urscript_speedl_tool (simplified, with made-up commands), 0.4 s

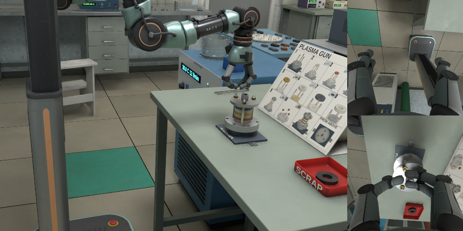R 228 401 1261, 0 100 0, 87 0 49, 1, tips 0 -11 128, 12 7 129, -12 7 129. L -160 329 1730, -1 100 0, 33 0 -94, 126, tips 0 75 145, 12 -74 147, -12 -74 147. Base. Camera 554, 2 37 93, 100 -4 0

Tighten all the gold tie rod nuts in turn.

right: speedl(in_tool([-0.140, -0.002, -0.026, 0.00, 0.01, 0.87]), a=5)
right: rq_move(227)
right: set_thumb([0.000, 0.000, 0.000])
right: set_index([0.000, 0.011, 0.001])
right: set_middle([0.000, 0.011, 0.001])
left: speedl(in_tool([-0.002, 0.001, -0.001, 0.00, 0.00, 0.00]), a=5)
left: rq_move(0)
left: set_thumb([0.000, 0.000, 0.000])
left: set_index([0.000, 0.000, 0.000])
left: set_middle([0.000, 0.000, 0.000])
set_base([0.001, 0.000, 0.001])
